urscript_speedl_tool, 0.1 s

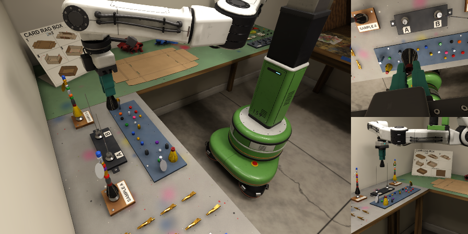R -195 337 513, 0 100 0, -54 0 84, 13. Base. Camera 1447, 0 65 76, 100 0 0

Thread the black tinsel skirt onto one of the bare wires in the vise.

speedl(in_tool([0.139, -0.015, -0.036, 0.00, 0.00, 0.00]), a=5)
rq_move(255)
set_base([0.000, 0.000, 0.00])
